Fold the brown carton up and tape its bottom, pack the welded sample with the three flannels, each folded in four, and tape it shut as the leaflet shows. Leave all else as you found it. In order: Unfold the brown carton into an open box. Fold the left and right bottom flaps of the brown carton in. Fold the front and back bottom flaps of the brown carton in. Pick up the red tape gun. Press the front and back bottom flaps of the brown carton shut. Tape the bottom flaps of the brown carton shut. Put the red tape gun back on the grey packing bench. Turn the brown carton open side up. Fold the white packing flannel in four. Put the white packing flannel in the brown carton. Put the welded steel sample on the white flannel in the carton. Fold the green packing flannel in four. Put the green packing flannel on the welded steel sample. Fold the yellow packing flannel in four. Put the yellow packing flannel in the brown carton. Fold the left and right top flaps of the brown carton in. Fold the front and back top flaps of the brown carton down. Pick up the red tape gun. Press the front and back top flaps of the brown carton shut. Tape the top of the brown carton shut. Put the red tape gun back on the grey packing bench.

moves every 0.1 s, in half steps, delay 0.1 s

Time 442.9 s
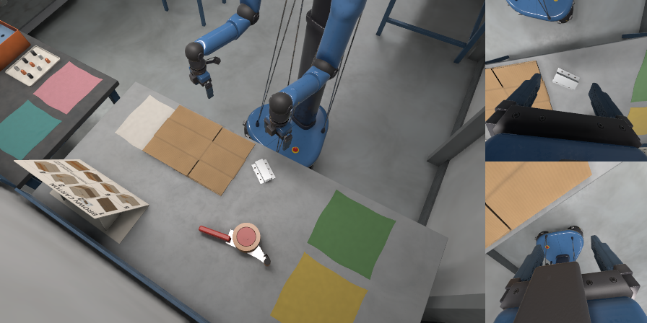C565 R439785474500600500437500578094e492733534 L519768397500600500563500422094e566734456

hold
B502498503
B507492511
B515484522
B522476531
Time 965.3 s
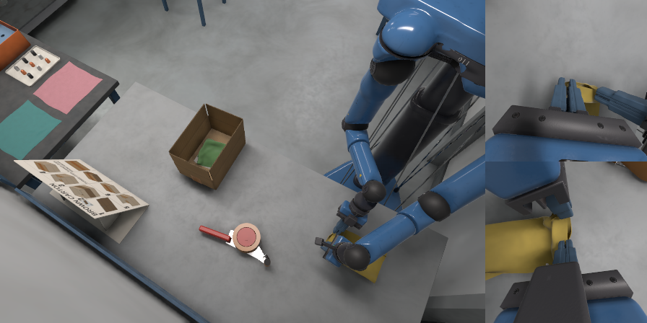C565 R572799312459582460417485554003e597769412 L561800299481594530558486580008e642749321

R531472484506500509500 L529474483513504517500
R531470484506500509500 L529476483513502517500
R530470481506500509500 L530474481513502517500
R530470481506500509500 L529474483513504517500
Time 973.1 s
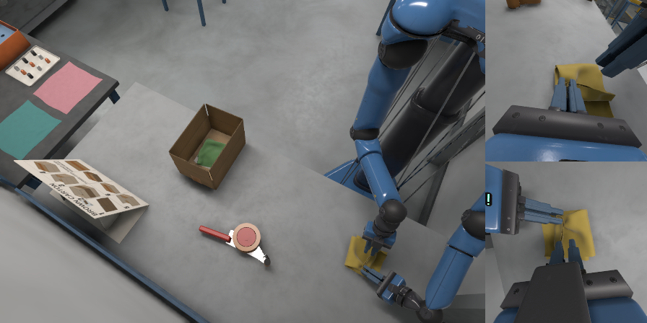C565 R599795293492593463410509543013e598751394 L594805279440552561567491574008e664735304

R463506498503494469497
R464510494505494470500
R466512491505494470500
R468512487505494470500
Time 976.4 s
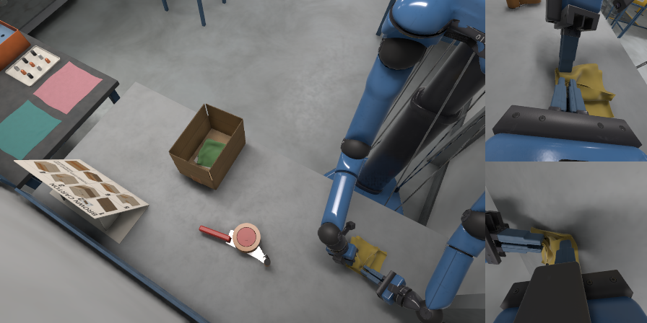C565 R586809285547584472424555535000e586746375 L594805279440552561567491574008e664735304

hold
R502500501
R503502499
hold
hold
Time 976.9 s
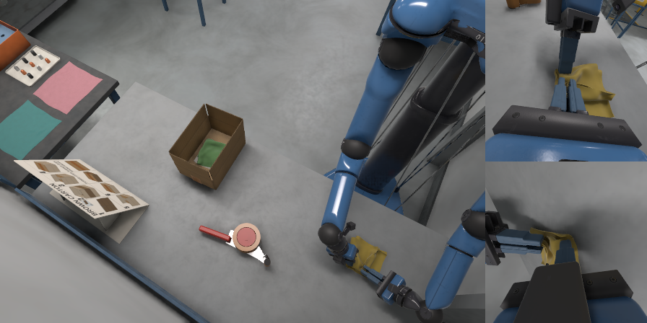C565 R586810285547584472424555535000e586746375 L594805279440552561567491574008e664735304

R500500500
R500502500
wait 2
L503500499
R503502499 L504500498
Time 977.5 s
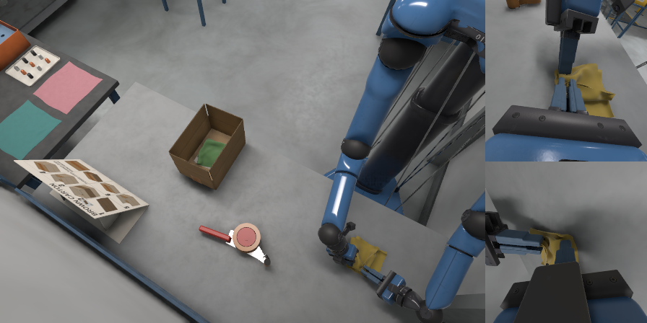C565 R586810285547584472424555535000e586746375 L594805279440552561567491574008e664735304

L507500497
L508500495500498500500
L510502495
R501502498 L510502495500498500500
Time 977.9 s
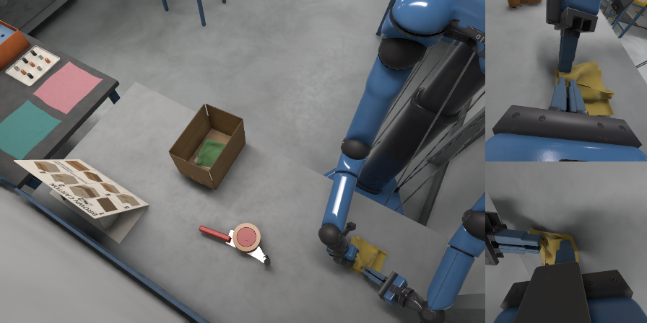C565 R586810285547584472424555535000e586746375 L596805278440552560566491574008e665735304

L511500493500496500500
R502502501 L511502493
L510502495500498500500
L509502494500498500500
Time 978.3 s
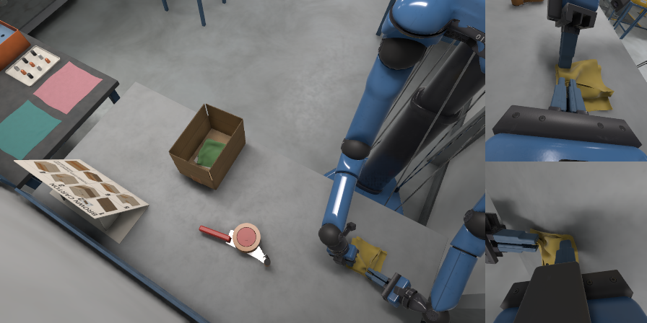C565 R586811285547584472424555535000e586746375 L598805276438552559565491576008e666736304

L509502494500498500500
R503504499 L509500494500496500500
L507500497
L504500498
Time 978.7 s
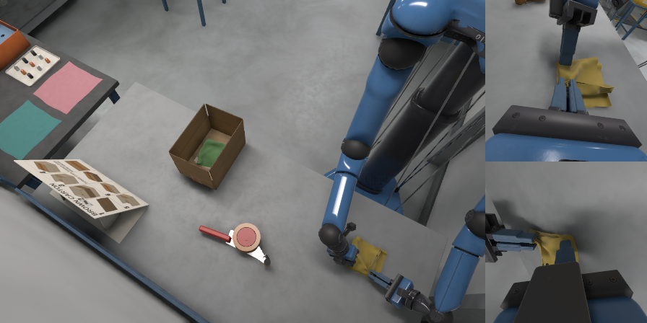C565 R587811285547583472424555535000e586746374 L600806275437552557563491577008e668736304

L502500497
hold
hold
L504500498
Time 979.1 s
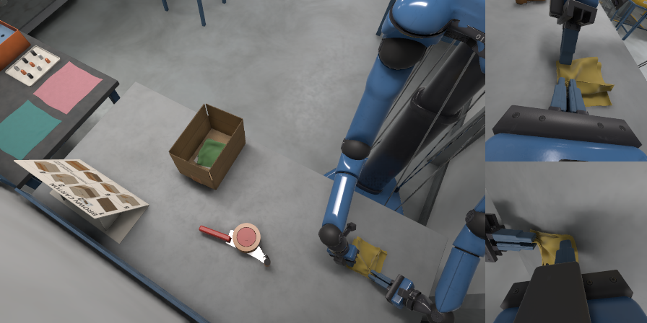C565 R587811285548583472424555535000e586746374 L601806275437552557563491577008e668736304

L508500495
L511500493
L510500495500500500514
L507500497
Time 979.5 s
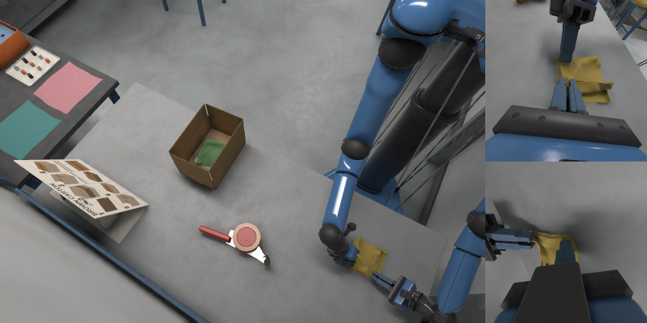C565 R587811285548583472424555535000e586746374 L603806274437552557563491577008e669736304

L504500498
hold
R500506500
hold
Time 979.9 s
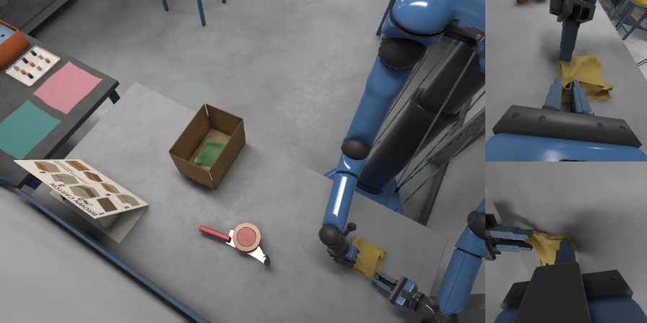C565 R587811284548583472424555535000e586746374 L603806273437552557563492577022e669736303

R501504503
hold
hold
R502506501
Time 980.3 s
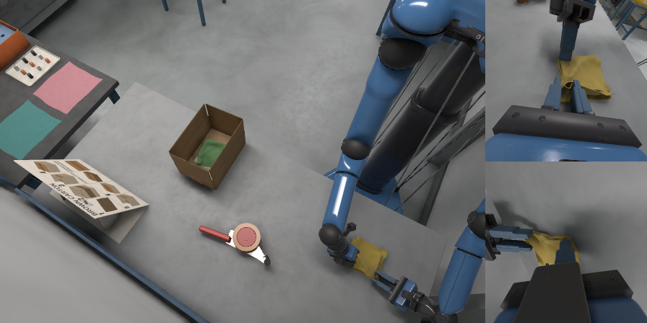C565 R587811284548583472424555535000e586746374 L603806273437552557563492577022e669736303

L500498500
R501504503 L505498496
L511496493
L518494490
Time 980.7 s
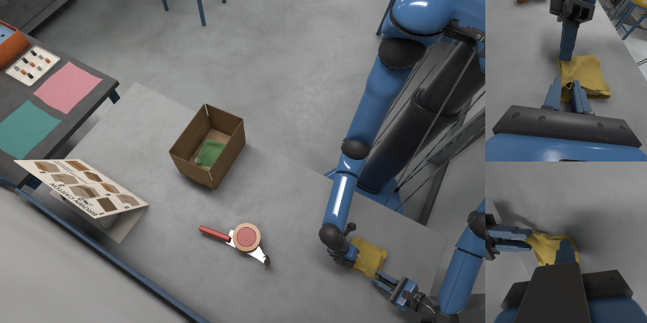C565 R587811285548583472424555535000e586746374 L604806273437552557563492577022e669736303

R502506501 L522494488499500497500
L519490484496496495500
L518486486491492492500
R499504502 L517484487487488490500
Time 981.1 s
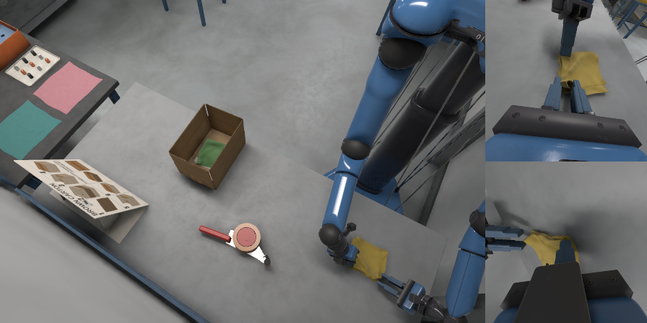C565 R587811285548583472424555535000e586746374 L609803270437555554561492579022e672737304

L515484488486488489500
R502506501 L512486489487490490500
L510490492491492492500
hold
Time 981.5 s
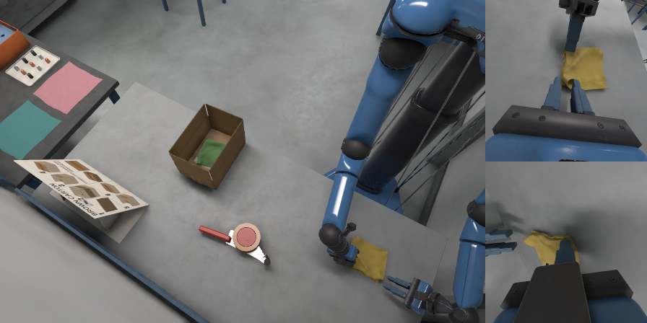C565 R587811285548583472424555535000e586746374 L612800267438565543553495584022e676743314

L499498497498498499500
L498500499
hold
hold
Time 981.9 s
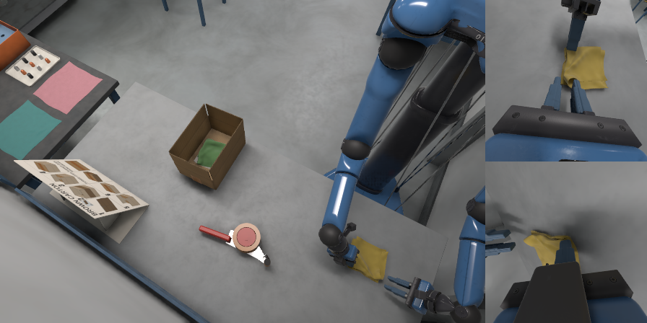C565 R587811285548583472424555535000e586746374 L612800267438567541552496585022e677744316

hold
R499498502
R498494503
R492486505
R490478508501500503510
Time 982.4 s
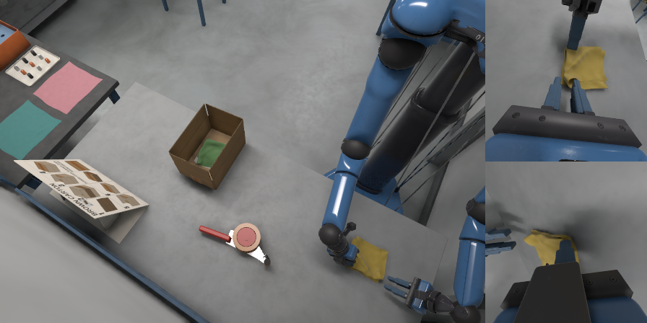C565 R586810285548584472424555535000e586746375 L612800267438567541552496585022e677744316

R494478513503500507509
R501482517506498513519
R507486519509498520500
R510490518510498522520
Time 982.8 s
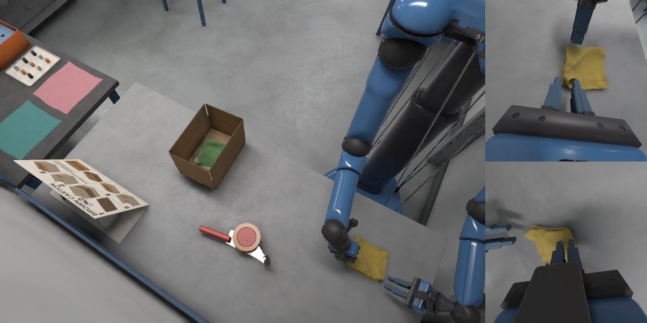C565 R585806288543587475421550536010e587747377 L612800267438567541552496585022e677744316

R512492519511498521500
R512492519511498521529
R510494518508498521500
R509500520510498522507
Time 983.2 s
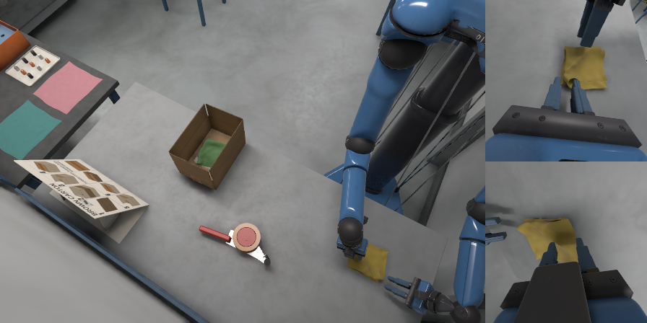C565 R588803292526595483413531538040e591748380 L612800267438567541552496585022e677744316

R511512521511498521500
R510522518509498520500
R506528513506498513500
R502526508505500508500
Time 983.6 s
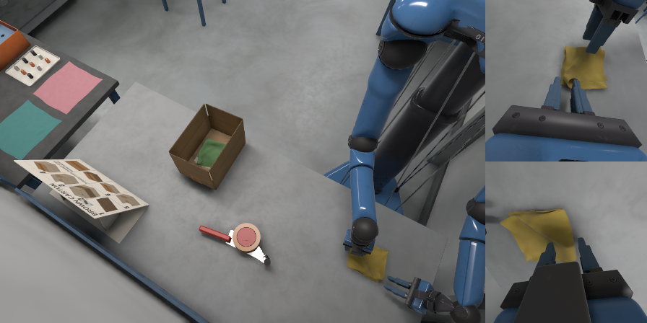C565 R590807296511599490409514538046e594749381 L612800267438567541552496585022e677744316

R501520503502500504500
R500514500
R500508500
hold
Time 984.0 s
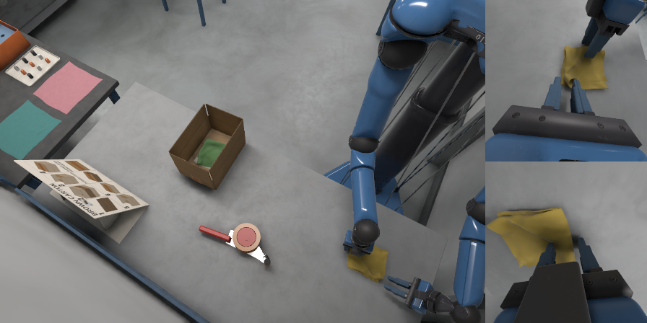C565 R590811297508599491408511538046e594749381 L612800267438567541552496585022e677744316

hold
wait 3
R500502500
hold
R500500500500500500494
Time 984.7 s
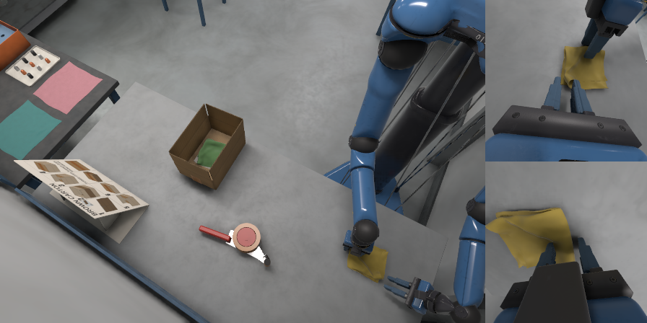C565 R590811297509599491408511538046e594749381 L612800267438567541552496585022e677744316

R503500499498500499500
R507502497499500497487
R507502497499500497500
R507500497498500496494
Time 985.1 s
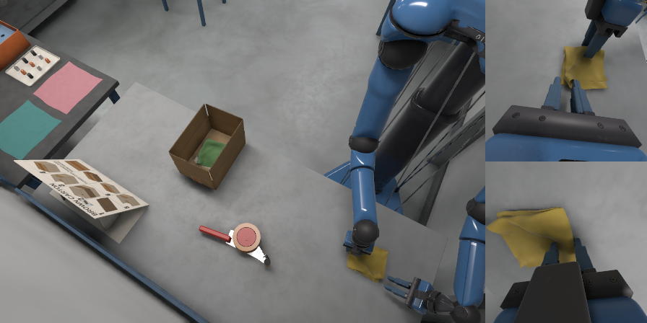C565 R591812296510599491409513538033e594749381 L612800267438567541552496585022e677744316

R507500497498500496500
R507500497498500496490
R508502498499500494490
R508502498499500494497
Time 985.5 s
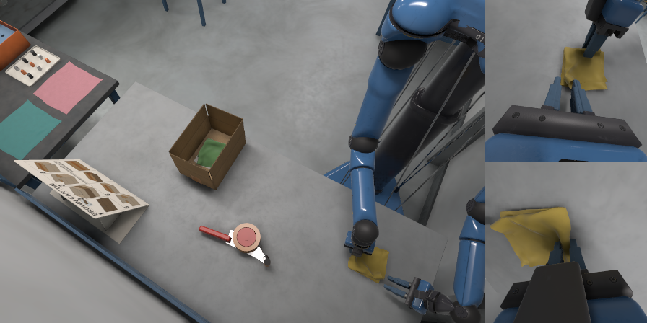C565 R592812296513599489409516538018e594749381 L612800267438567541552496585022e677744316

R509502496498500496500
R509500496496500495493
R510500495497500493493
R508500495499500497495
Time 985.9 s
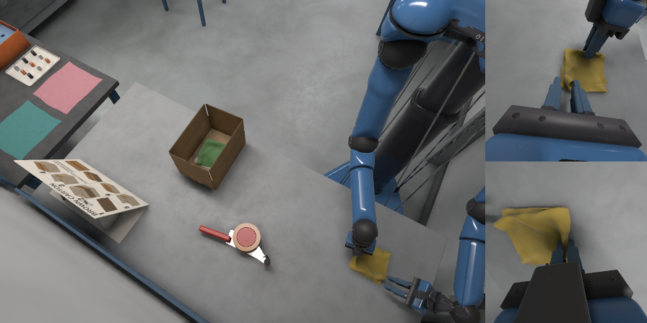C565 R594812295516598487410520538010e594749382 L612800267438567541552496585022e677744316

R507502497500500500495
R507502497500500500495
hold
hold
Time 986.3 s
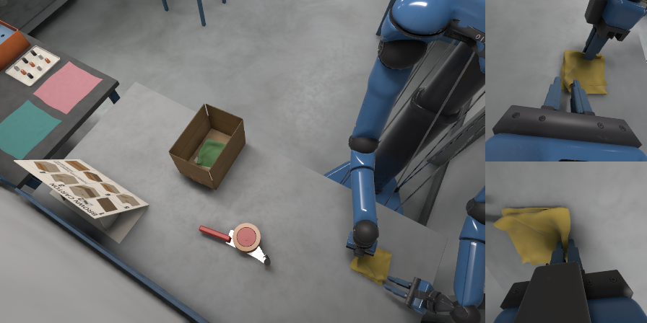C565 R595812295517598488410520538010e594748381 L612800267438567541552496585022e677744316

R500502500500500500495
R500502500498500499495
R500502500498500499495
hold
hold
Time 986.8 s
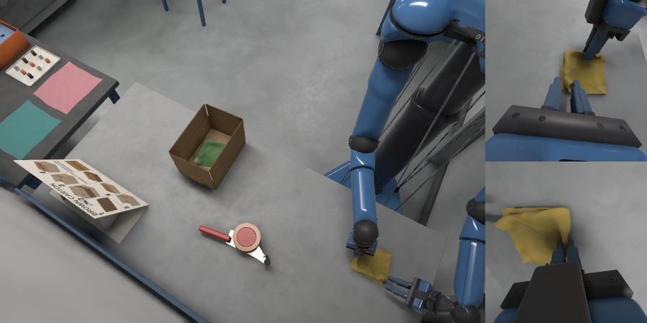C565 R595812295517598487410521538010e594749381 L612800267438567541552496585022e677744316

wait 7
R504494498
R507484497 L501498498
R509474496
R512466496 L502496497
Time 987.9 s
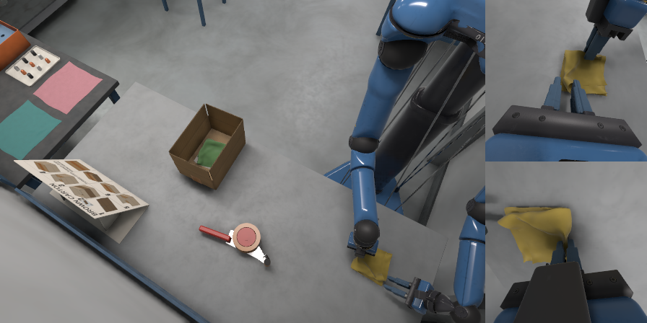C565 R596811294517598487410521538009e595749381 L612800267438567541552496585022e677744316

R514458492500500504500 L504496498498498499500
R517454492497502508500 L504496498
R519452493494502510500 L502496497499498497500
R521454492493502512500 L502496497
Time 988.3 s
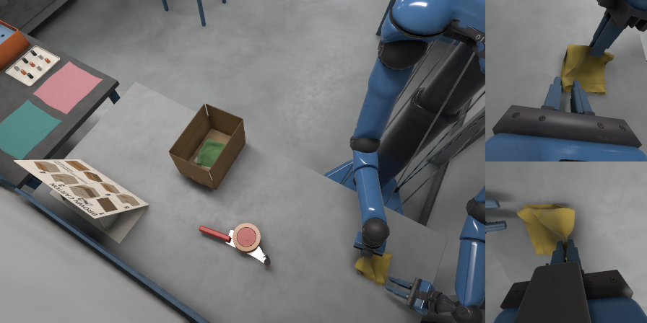C565 R599801293514598486409518538009e596748381 L613799266438567540551496586022e677744316

R520454491493502515500 L502496497498498499500
R518452490491504515500 L502496497
R516450493490506513500 L502496497498498499500
R512450496488506511500 L504496498
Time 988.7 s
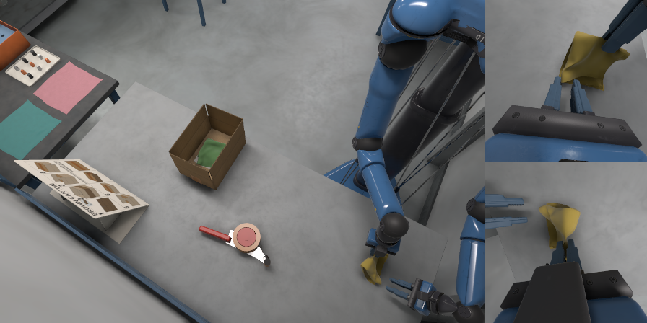C565 R603792291505598481409512539009e598749381 L613798265438568539550496586022e677744316

R507448497486508510500 L504496498498498499500
R501450498487512506500 L502496497
R497460498490518501500 L502496497498498499500
R492470497492520495500 L505496496
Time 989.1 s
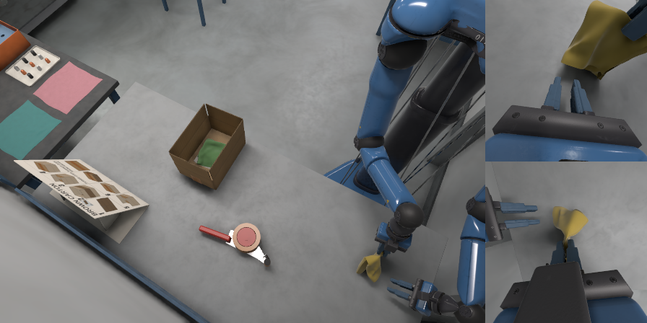C565 R605779290495595470411509544009e600749383 L613798265438569537549497587022e678745317

R489474498494522491500 L505496496
R489478498494522491500 L503494495498498499500
R490478496494522491500 L504494493
R489480498494522491500 L507498497499498497500
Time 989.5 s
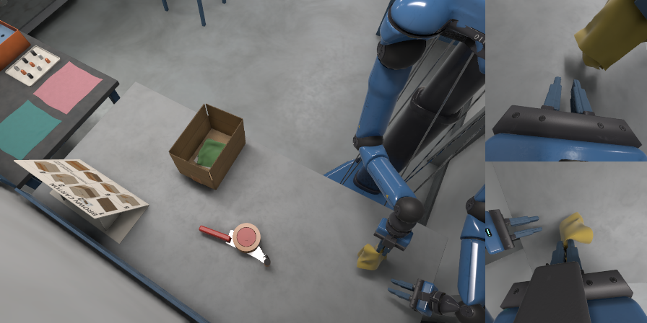C565 R602773290494594466420516558009e599749383 L614797264438570536548497588022e678745317

R489478498492522490500 L506496494
R489478498493522489500 L506494494498498499500
R489478498495522490500 L506494494
R490478496494522491500 L506496494498498499500
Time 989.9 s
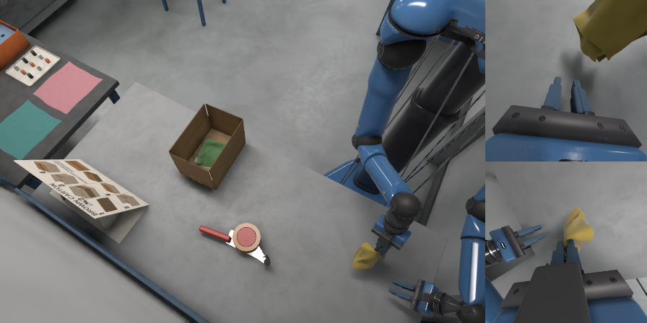C565 R599769289496592462433526570009e598749384 L614796263439571535547497588022e678745317

R491478499494522491500 L509494494
R491478499494522491500
R491478499494522491500 L507492493497496501500
R491478499494522491500 L508492491
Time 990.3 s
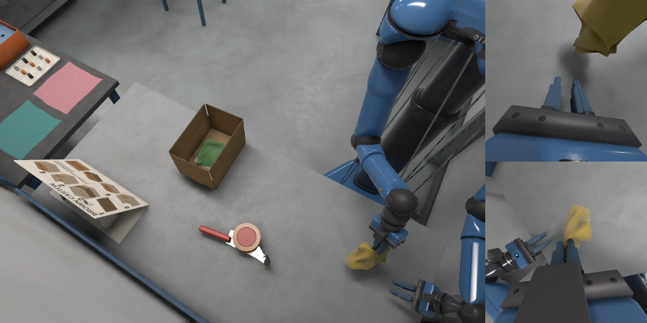C565 R596764289496591458448534579009e598749384 L614796263440572534546497589022e678745317

R491478499494522491500 L510494495498498499500
R491478499492522490500 L511494493
R491478499492522490500 L511492493498498499500
R493480500494522491500 L511492490
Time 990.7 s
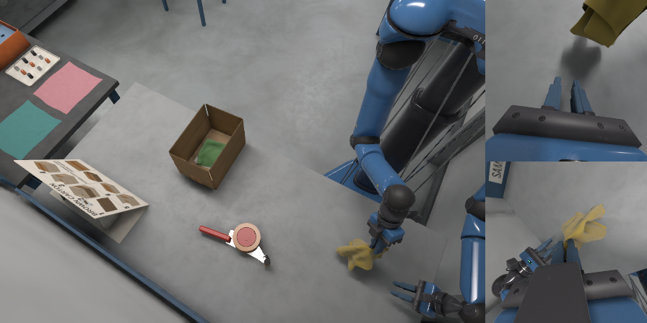C565 R592760288495589454465542584009e597749384 L615795262440573532545497589022e678745318

R493480500494522491500 L511492490497496501500
R491480499494522491500 L511492490
R491480499494522491500 L512492491
R493480500494522491500 L515492491498496499500
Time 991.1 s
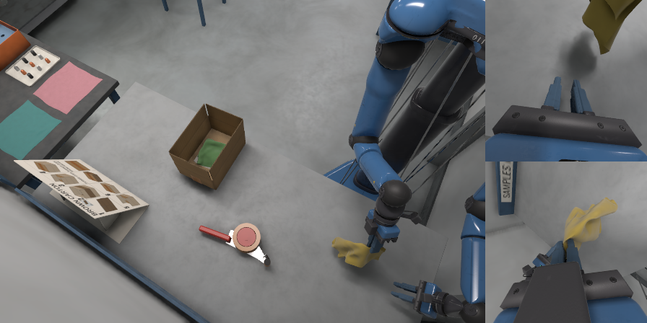C565 R588756288494587450484548586009e596749384 L615794261440574531544498590022e678745318

R493482500494522491500 L515490488
R492480502494522491500 L515490491497498501500
R493480503493522493500 L515488488
R494480501493522493500 L515488488497496501500
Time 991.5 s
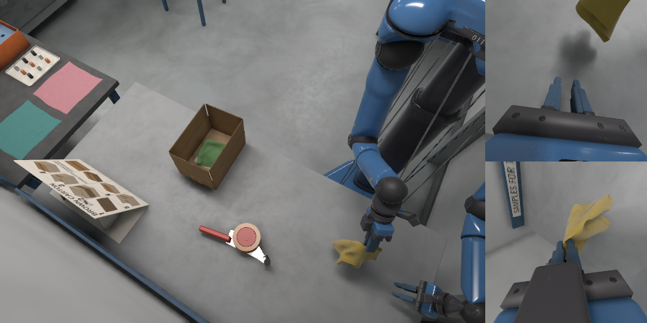C565 R584752288492585448503553585009e595749384 L615794261441575530543498590022e679746319

R493480503494522491500 L516486486
R494480501494522491500 L516488486496496500500
R494480501494522491500 L516488486
R494480501494522491500 L516490489497496501497
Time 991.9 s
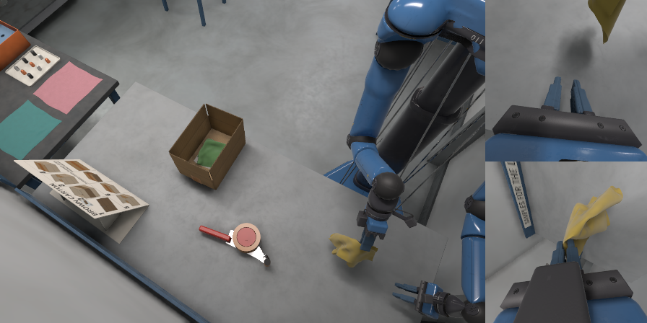C565 R580749289489583445521556580009e595749384 L615793260441576528541498591022e679746319

R494480501494522491500 L517490487497496501497
R496480502494522494500 L517488487
R498480503494520494500 L518486486
R501482503494516494500 L518486486494496501500
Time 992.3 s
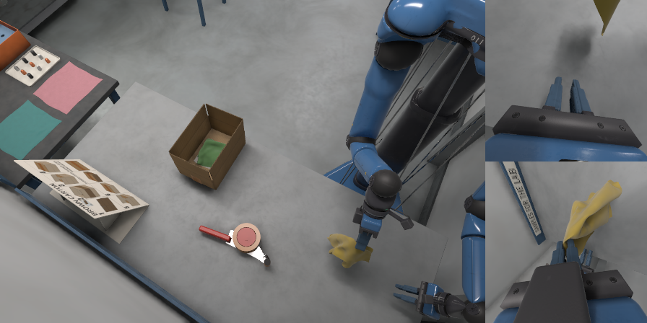C565 R575745289486581443539557572009e594749383 L616793260441576528540498591019e679746319

R506486501496512495500
R509490501498508499500 L518492490
R511492502499504502500
R513494501499502502500
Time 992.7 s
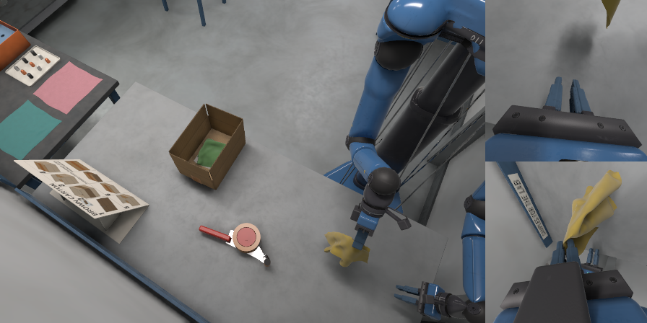C565 R573743289484580442548558566008e594749382 L616792259441577526540499592019e679746319

R515494502
hold
hold
hold
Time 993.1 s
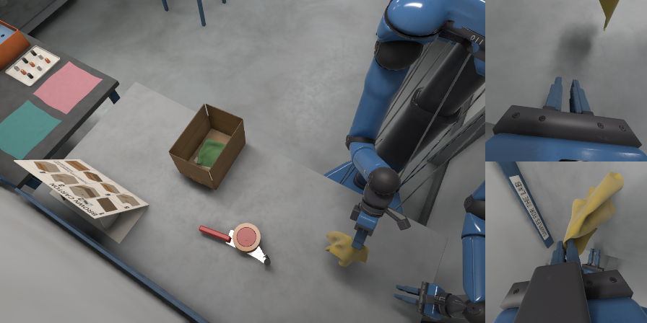C565 R573743289483580442549558565008e594749382 L616792259441577526540499592019e679746319

hold
hold
hold
hold
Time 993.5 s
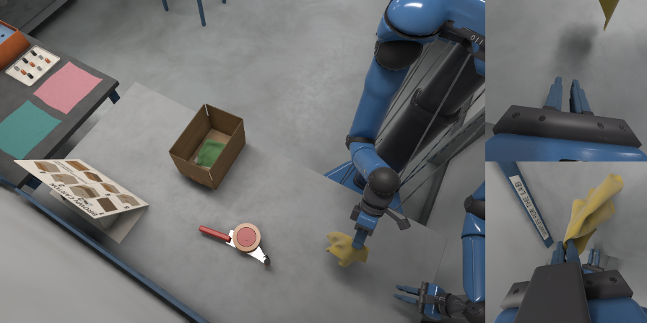C565 R573743289483580442549558565008e594749382 L616792259441577526540499592019e679746319

hold
hold
hold
hold
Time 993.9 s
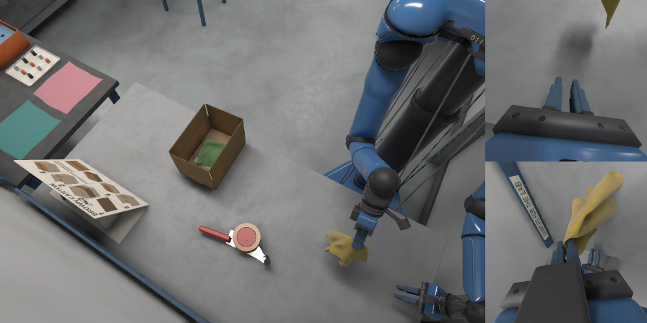C565 R573743289483580442549558565008e594749382 L616792259441577526540499592019e679746319

hold
hold
hold
hold
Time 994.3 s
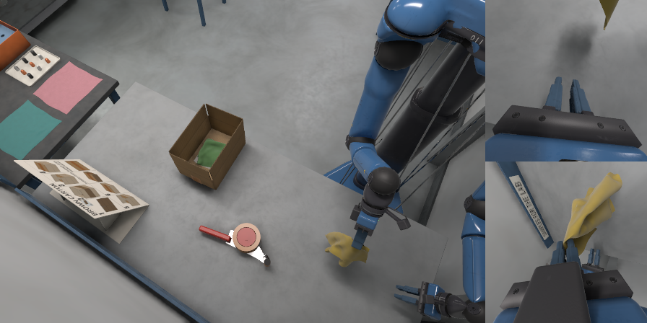C565 R573743289483580442549558565008e594749382 L616792259441577526540499592019e679746319

hold
hold
hold
hold
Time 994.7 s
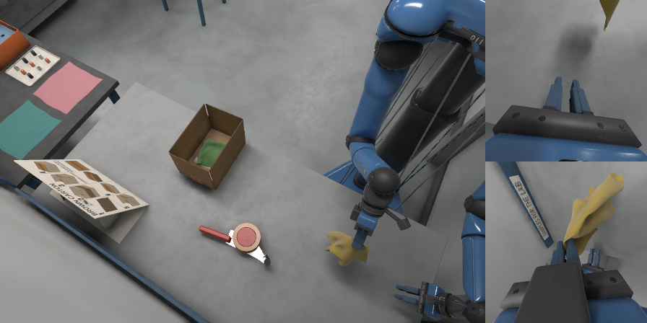C565 R573743289483580442549558565008e594749382 L616792259441577526540499592019e679746319

hold
hold
hold
hold
